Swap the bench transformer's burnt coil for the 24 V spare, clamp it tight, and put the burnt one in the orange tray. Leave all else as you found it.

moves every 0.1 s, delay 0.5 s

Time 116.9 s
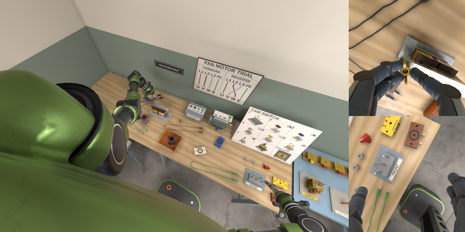C558 R624693248523597512511510401126t500425646i512574647m488574647e528650211 L451704417500600500599500489008t500513646i512487646m488489647e446624337

hold
L500502498t500492497i500507498m500506498
L500504498t500486494i500511496m500510496
L500504498t500482492i500514494m500514494
Lt500487494i500511495m500511495
Lt500496499i500504499m500503499
Lt500502500i500499500m500498500
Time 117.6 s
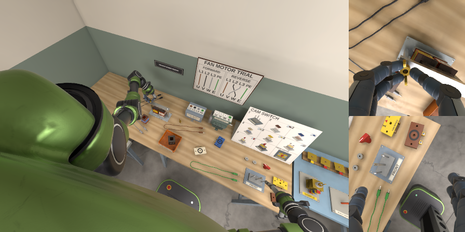C558 R624693248523597512511510401126t500425646i512574647m488574647e528650211 L451704417500600500599500489008t500513646i512487646m488489647e446624337

Lt500503500i500498500m500496500
Lt500504500i500496500m500496500
Lt500505500i500495500m500495500
Lt500512500i500487500m500486500
Lt500514500i500486500m500485500
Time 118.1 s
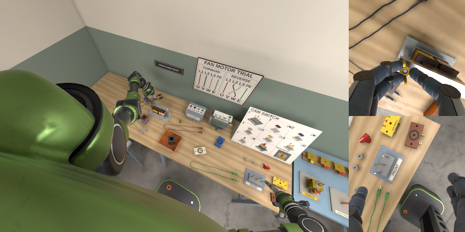C558 R624693248523597512511510401126t500425646i512574647m488574647e528650211 L451705417500600500599500489008t500513646i512487647m488489647e446624337

Li500490500
Lm500494500
hold
hold
hold
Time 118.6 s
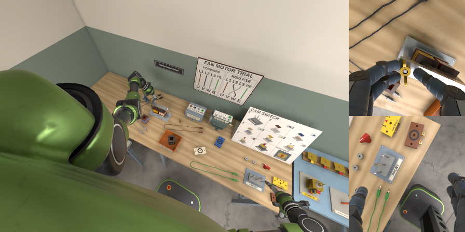C558 R624693248523597512512510401126t500425646i512574647m488574647e528650211 L451705417500600500599500489031t500524646i512476647m488477646e446624337

hold
L500498499
L496495497
L490492495500499500500
L485493490500495500500
L483496485500490500500
L482499485500487500500
L481499489500486500500
L481499498500486501500
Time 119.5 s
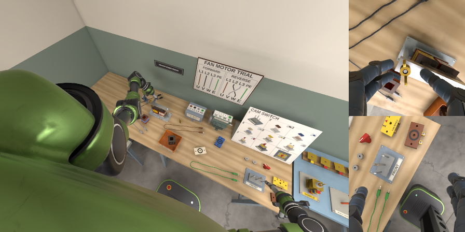C558 R624693248523597512511510401126t500425646i512574647m488574647e528650211 L450705417500600500599500489042t500530646i512471647m488471647e445625336

L482499505500486501500t500497500
L487499511500486501500
L492499516501486500500t500495499
L500499522502489500500t500494499
L508500520t500497499
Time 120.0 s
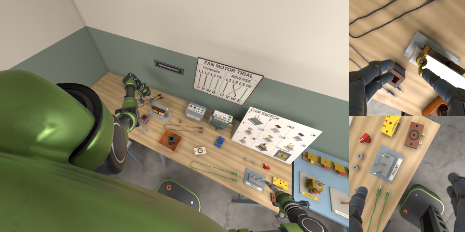C558 R624693248523597512511510401126t500425646i512574647m488574647e528650211 L442703413500600500600500504045t500533646i512471647m488471647e443631329

L516500515
L520500507500499501500
L522499497t500504501
L521499490t500505501
L516499483t500506502
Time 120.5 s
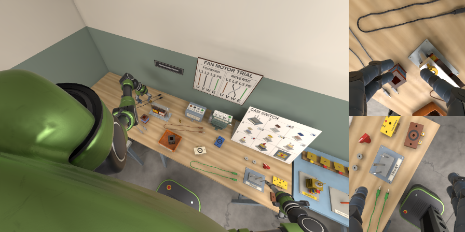C558 R624693249523597512512510401126t500425646i512574647m488574647e528650212 L439703418500600500598500522039t500527645i512471647m488471647e442627334

L510499479t500506501
L502500477t500505501
L494500478
L486500483
L482499489t500499500
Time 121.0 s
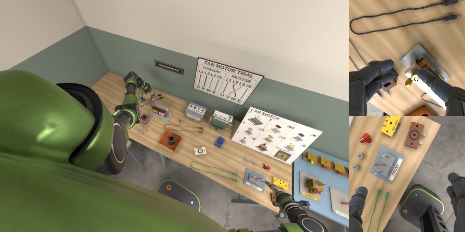C558 R624693248523597512511510401126t500425646i512574647m488574647e528650211 L446703420499600500597501524038t500526645i512471647m488471647e445628332

L480499498t500497500
L481499505
L484499513t500494499
L489499518t500493499
L496499524t500493499
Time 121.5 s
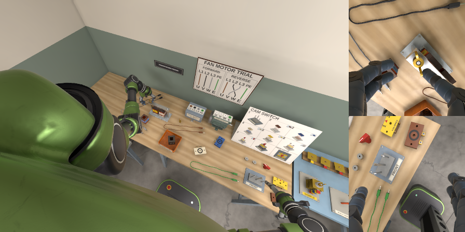C558 R624693248523597512511510401126t500425646i512574647m488574647e528650211 L446704412499600500597501524046t500534646i512471647m488471647e446636323

L505500523
L513499519
L519499511
L522498501t500503500
L522498493t500504501
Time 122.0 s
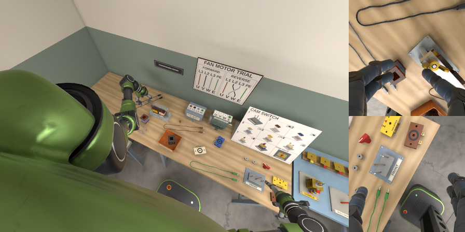C557 R624694249523597513511510401126t500425646i512574647m488574647e528650212 L439704414500600500597500523043t500532646i512471647m488471647e442632329

L519499485t500505501
L513499480t500506501
L505500478t500506501
L497500478t500505500
L489500482
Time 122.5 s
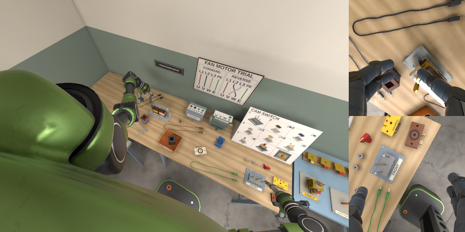C558 R624693248523597512512510401126t500425646i512574647m488574647e529650211 L443704420500600500597501523037t500525645i512471647m488471647e444626334

L483499487
L480499495t500498500
L480499502t500496500
L483499510t500494500
L487499516t500493500
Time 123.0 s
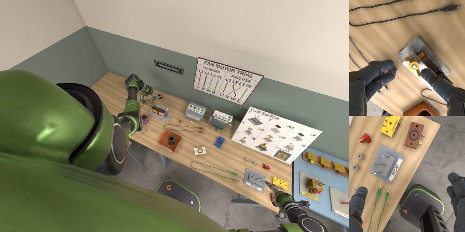C558 R624693248523597512511510401126t500425646i512574647m488574647e528650211 L447704413499600500597501524045t500533646i512471647m488471647e446635324

L494498522t500492499
L501499526t500493499
L510500521
L516500514t500499500
L521499505t500503501
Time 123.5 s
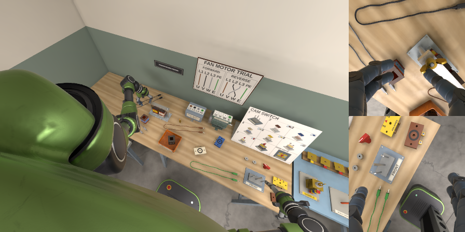C558 R624694249523597512511510401126t500425646i512574647m488574647e528650212 L440704412500600499597500523047t500535646i512471647m488471647e442633327

L523498496t500505501
L521498488t500506501
L516498482t500507501
L508499479t500507501
L501500478
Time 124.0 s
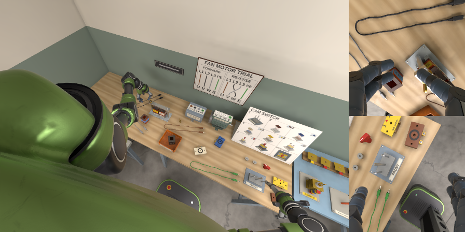C558 R624693248523597512512510401126t500425646i512574647m488574647e529650211 L442704420500600499597501523036t500524644i512471647m488471647e443626334

L498500483t500503501
hold
Lt500499500
hold
Lt500497499
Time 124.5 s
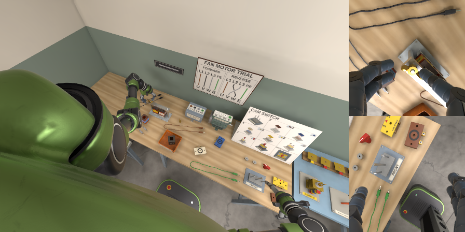C558 R624693248523597512511510401126t500425646i512574647m488574647e528650211 L448704415499600500597501524043t500531646i512471647m488471647e446634326

Lt500496499
L494499495t500495499
L487499492
L481499494t500495499
L479498499t500495499
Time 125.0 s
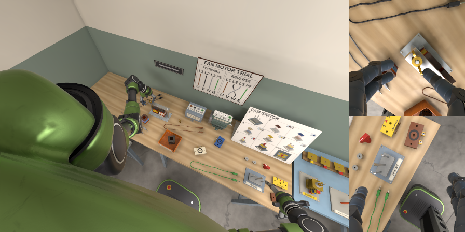C558 R624693248523597512511510401126t500425646i512574647m488574647e528650211 L447704413499600500597501524046t500534646i512471647m488471647e446635324

L481498507t500494499
L484498514
L491499519t500494499
L499498521
L508498519t500498500
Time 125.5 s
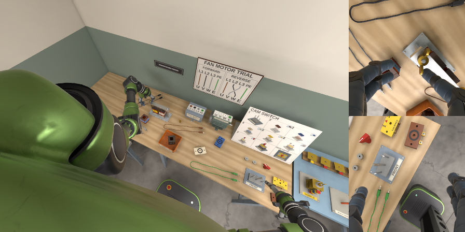C558 R624693248523597512511510401126t500425646i512574647m488574647e528650211 L443704411499600500597501523044t500533646i512471647m488471647e444635324

L515498516
L519499509t500502501
L522499501t500505501
L521499492t500506502
L518500485t500508502
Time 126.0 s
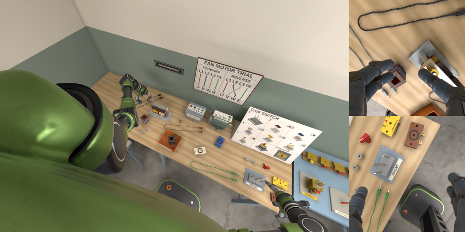C558 R624693249523597512512510401126t500425646i512574647m488574647e528650211 L439704417500600500597501523037t500525644i512471647m488471647e442628333

L511500479t500508502
L504500477t500507501
L496499478t500505500
L489499481
L486499487
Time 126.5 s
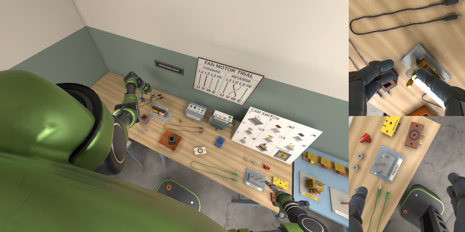C558 R624693248523597512511510401126t500425646i512574647m488574647e528650211 L446704419499600500597501523037t500525645i512471647m488471647e445629331

L485499493t500497499
L487499499t500496499
L488499503t500494499
L488499505t500491499
L488498507501499500500t500489499
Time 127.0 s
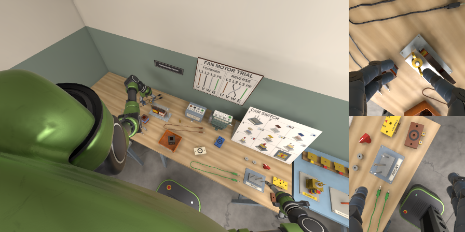C558 R624693248523597512511510401126t500425646i512574647m488574647e528650211 L445704412499600500597501524047t500536646i512471647m488471647e445636323

L495495503501492500500t500486499
L503491498501484501500t500496499i500503500m500503500
L506487497501480501500t500499499i500511500m500511500
L504484499501480500500t500495498i500504499m500504499
L503486500501480500500t500490498i500505498m500505498
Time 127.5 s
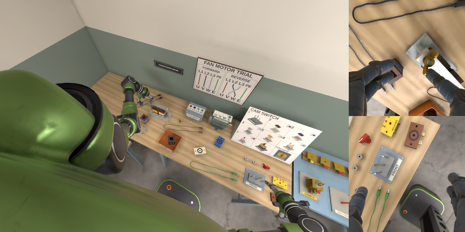C558 R623694249523597512511510401126t500425646i512574647m488574647e527650211 L441704412500600499597500523051t500539646i512471647m488471647e443634325

L503489501501479500500t500487498i500506498m500506498
L505493502500478500500t500499501i500501501m500501501
L506496503500478500500t500495501i500502501m500502501
L506499504500478500500t500493501i500499501m500499501
L505500504501478500500t500489497i500506498m500506498
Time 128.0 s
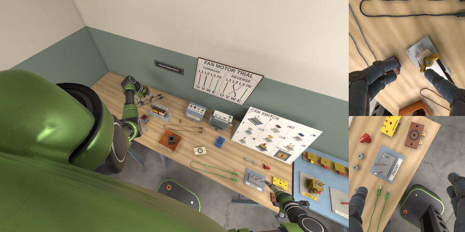C558 R624693248523597512512510401126t500425646i512574647m488574647e528650211 L443701411500600500590500543041t500536645i512477646m488478646e446639318

L504500504501478500500t500499500i500501500m500501500
L504500504501478500500t500497501i500502501m500501501
L505500504500478500500t500494499i500504499m500503499
L505500504500478500500t500500501i500500501m500500501
L505500504500478500500t500497499i500503499m500503499
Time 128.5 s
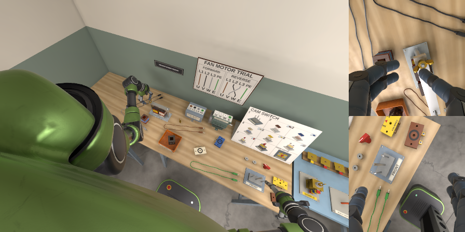C558 R624694249523597512511510401126t500425646i512574647m488574647e528650211 L444699413500600500572500570027t500524645i512480646m488480646e448641315

L505501504501478501500t500492497i500507498m500507498
L505500504501478501500t500499500i500501500m500501500
L505501504501478501500t500502501i500497501m500497501
L505500504500481500500t500505503m500495502
L504500503500484500500
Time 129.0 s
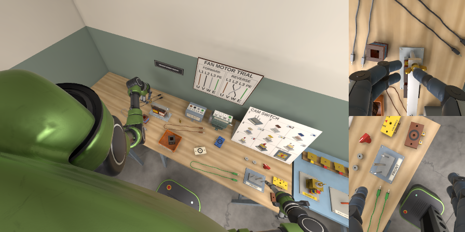C558 R624693249523597512511510401126t500425646i512574647m488574647e528650211 L446699415500600500545500589019t500519644i512483646m488483646e451642314

L503499501500489500500
hold
L500499499
hold
hold
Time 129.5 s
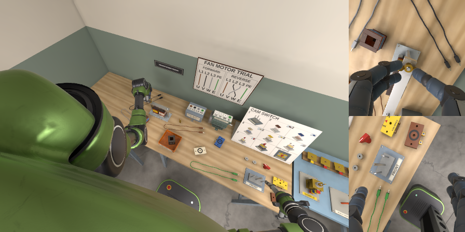C558 R624693249523597512511510401126t500425646i512574647m488574647e528650211 L448700417500600500515500599018t500519645i512483646m488483646e453642314

hold
L500499499500504500500
L500499498501509501500
L500499498501515502500
L500500498502519502500
L500500498501522502500
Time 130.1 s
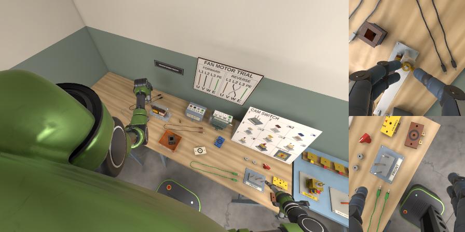C558 R624693249523597512511510401126t500425646i512574647m488574647e528650211 L449700418500600500508500600020t500519646i512483646m488482647e454642314

L500500498501523502500
L501499498501523502500
L501499498502523502500
L501499498502523502500
L500499497502523503500
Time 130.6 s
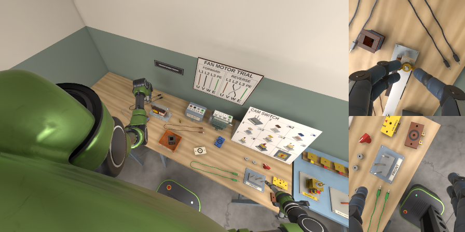C558 R624693249523597512511510401126t500425646i512574647m488574647e528650211 L449700418497600502528499596020t500519646i512483646m488482647e453643313

L500499498502523503500
L500499498501523503500
L500499498501523502500
L500500497501523502500
L500500497501523502500
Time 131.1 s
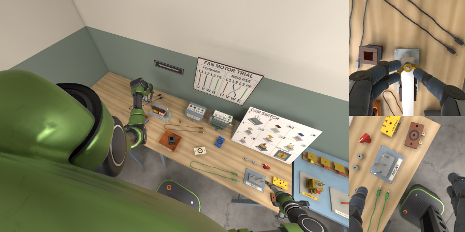C558 R624693249523597512511510401126t500425646i512574647m488574647e528650211 L449700417495600505560499580020t500519646i512483646m488482647e451642314

L500500497501523502500
L500499498502523502500
L500499498502523503500
L500499498502522503500
L500500497501522503500
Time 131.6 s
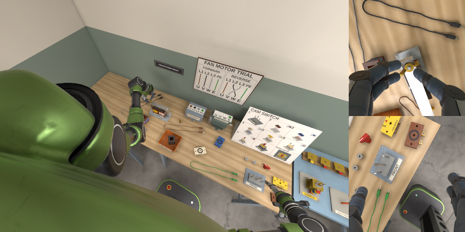C558 R624693249523597512511510401126t500425646i512574647m488574647e528650211 L449700417494599509581500558020t500519646i512483646m488482647e450641316

L500499498501523502500
L500499498501523502500
L500499498501523502500
L500500497501523503500
L500499498501523503500
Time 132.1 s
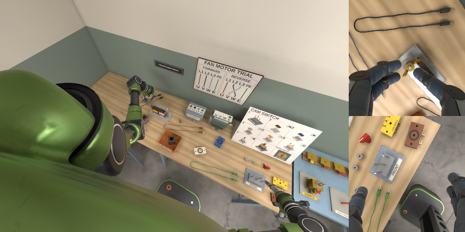C558 R624693249523597512511510401126t500425646i512574647m488574647e528650211 L449701416493599514597503524020t500519646i512483646m488482647e449639319

L500499497501523503500
L500499497501522502500
L500499497501522502500
L500499498502523502500
L500500498502523503500
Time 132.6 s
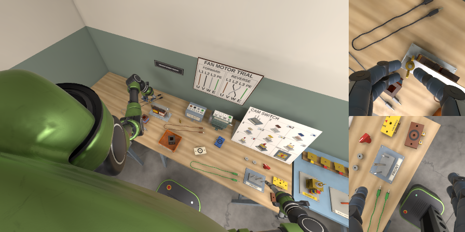C558 R624693248523597512511510401126t500425646i512574647m488574647e528650211 L449701416495598518600506493020t500519646i512483646m488482647e448637322

L500500498502523503500
L500499498501522503500
L500499498501522502500
L501499498501521502500
L500499498501517502500
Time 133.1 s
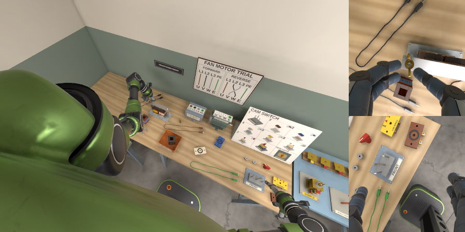C558 R624693248523597512511510401126t500425646i512574647m488574647e528650211 L449701415499598521590511457020t500519646i512483646m488482647e447634326

L501499498500512502500
L500499498500507501500
hold
hold
hold
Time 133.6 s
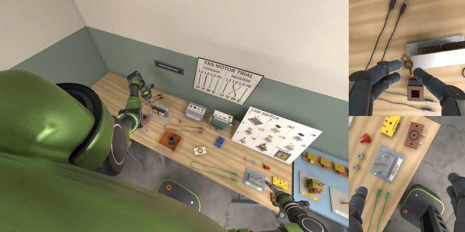C558 R624693248523597512511510401126t500425646i512574647m488574647e528650211 L449701415502597523571515431020t500519646i512483646m488482647e448631330

L501503500
L501507501
L501510501
L501510501500502500500
L500507501500506500500
L500502500501511500500
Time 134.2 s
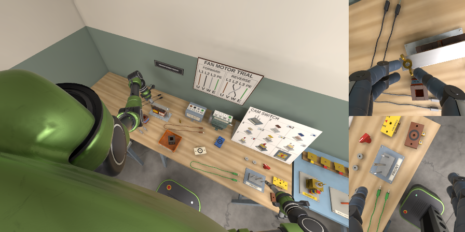C558 R624693248523597512511510401126t500425646i512574647m488574647e528650211 L449701415503597523567515427020t500519646i512483646m488482647e448630331

L499499500501516500500
L499499499500519500500
L499499500500520501500
L499499500500521501500
L499499500500521500500t500500499
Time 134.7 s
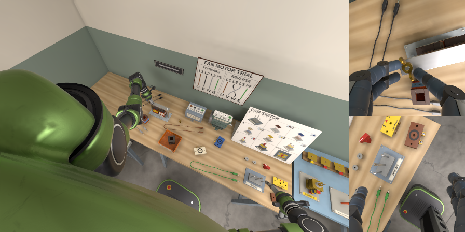C558 R624693248523597512512510401126t500425646i512574647m488574647e528650211 L449705416504597523564515424020t500519646i512482646m488482647e447627334

L500499499500520500500t500499499i500501500
L500499499500514500500
hold
hold
hold
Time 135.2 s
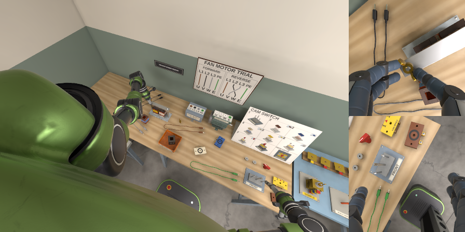C558 R624693248523597512511510401126t500425646i512574647m488574647e528650211 L449705417510597521540516410021t500520646i512481646m488482647e447621340

L500497498500492500500t500502500i500499500m500497500
L500494498500486500500t500499500i500501500m500501500
L501486497500486500500m500501500
L501479497501491500500t500497499i500502499
L501478497502491498500t500499500i500501500m500499500
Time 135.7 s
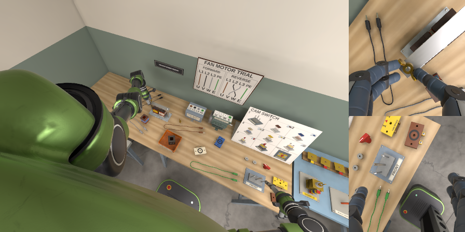C558 R624693248523597512511510401126t500425646i512574647m488574647e528650211 L449706417513597519526516405021t500520645i512481647m488482647e447618342

L501484498504488496500m500499500
L502490499505484494500
L503495499506482494500
L503497500507481493500
L503499500507481493500
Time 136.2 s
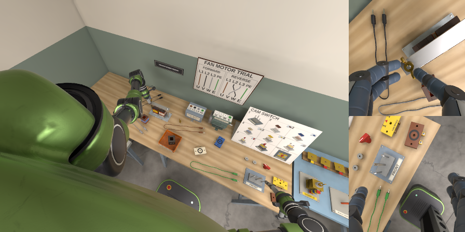C558 R624693248523597512511510401126t500425646i512574647m488574647e528650211 L449702417510597521539516409020t500519645i512482647m488483647e447623337

L503499500507481493500
L503500499507481494500
L503501499507482494500
L503501499506484494500
L502500499505487495500
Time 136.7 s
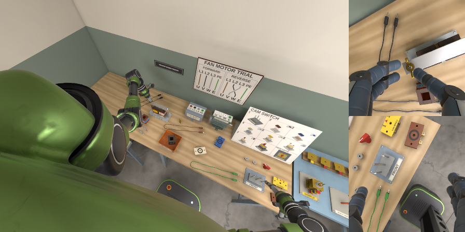C558 R624693248523597512511510401126t500425646i512574647m488574647e528650211 L450698417512594532562518423020t500519645i512482647m488482647e447633327

L501500499504490496500
hold
hold
hold
hold
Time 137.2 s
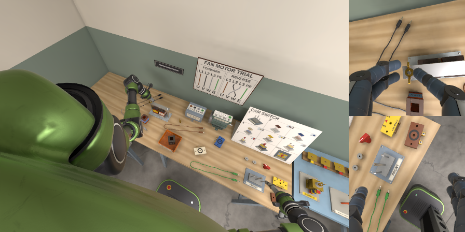C558 R624693249523597512511510401126t500425646i512574647m488574647e528650211 L451698418510590543581518444020t500519645i512482647m488482647e447639318

hold
L501499499499496499500
L500499499498491499500
L500499499497485497500
L500499498496482496500
L500499499496479495500
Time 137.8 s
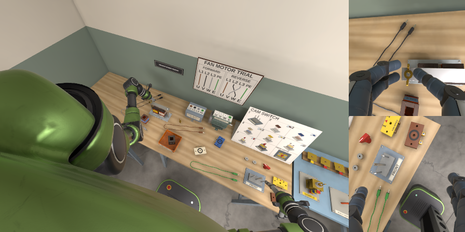C558 R624693249523597512511510401126t500425646i512574647m488574647e528650211 L451698418509588546585517450020t500519645i512482647m488482647e447641316

L501500499496478495500
L500500499495478496500
L500500499495478496500
L500499499495478496500
L500500499496478495500
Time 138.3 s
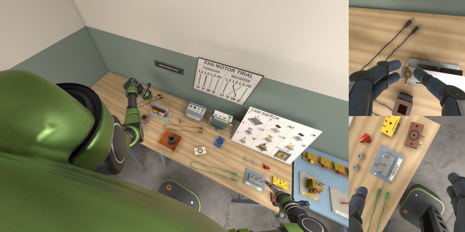C558 R624693249523597512511510401126t500425646i512574647m488574647e528650211 L451698418504590543594511468020t500519645i512482647m488482647e448642314

L500500499496478495500
L500500499496478495500
L499500499495478495500
L499499499495478495500
L499499499495478496500
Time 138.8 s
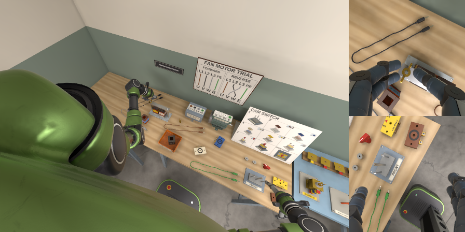C558 R624693249523597512511510401126t500425646i512574647m488574647e528650211 L450699418496593536600503501020t500519645i512482647m488482647e449643312

L500500499496478496500
L500500500496478496500
L499500500496478495500
L499499500495478495500
L499499499495478495500
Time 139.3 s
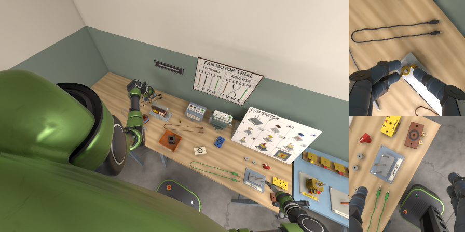C558 R624693249523597512511510401126t500425646i512574647m488574647e528650211 L450699418493596527594497533020t500519645i512482647m488482647e450643311

L499499499495478496500
L499500499495478496500
L499500500496478496500
L499500500496478495500
L499500499496478495500
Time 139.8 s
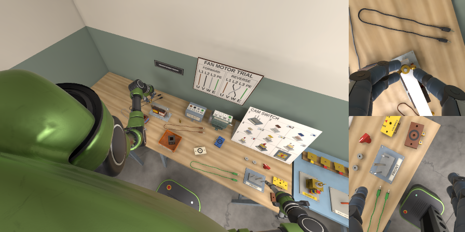C558 R624693249523597512511510401126t500425646i512574647m488574647e528650211 L450700418492598519580495560020t500519645i512482647m488482647e451644311

L499500499495478495500
L499500499495478496500
L499500499495480496500
L499499499496484497500
L500499499498488498500
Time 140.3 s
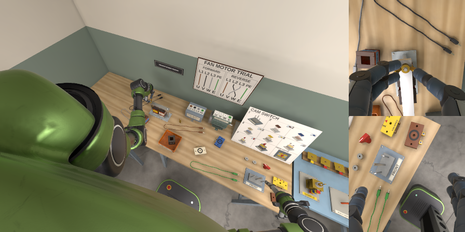C558 R624693249523597512511510401126t500425646i512574647m488574647e528650211 L449700418494599509555495583020t500519645i512482647m488482647e452643312

L500499499499493499500
hold
hold
hold
L500503498
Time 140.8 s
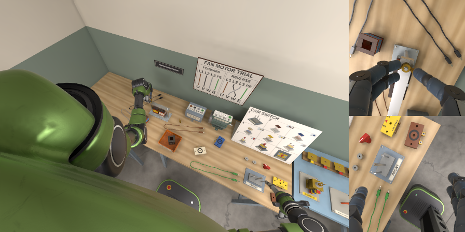C558 R624693249523597512511510401126t500425646i512574647m488574647e528650211 L449701418499600501529499596020t500519645i512482647m488482647e452642314

L500508498
L500511498
L500510499500502500500
L500506500500508500500
L500503500500515500500
L501500500500520500500
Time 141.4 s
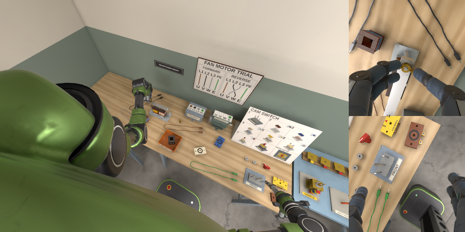C558 R624693249523597512511510401126t500425646i512574647m488574647e528650211 L449701418500600500525500597020t500519645i512482647m488482647e453642315

L501500499500522500500t500501500
L501499499500523500500
L501500499500523499500m500501500
L501499500500523499500
L501499499500522500500
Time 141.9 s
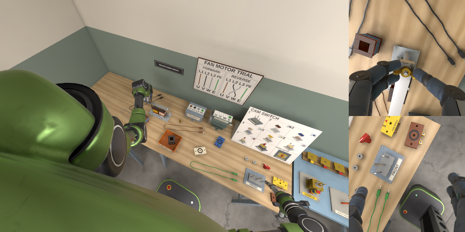C558 R624693249523597512511510401126t500425646i512574647m488574647e528650211 L449705418500600500535500594020t500519645i512482647m488482647e452641316

L502499499501522502500t500500501
L502499499502522504500
L502499499503523506500
L502499499504523507500
L502499498505523507500
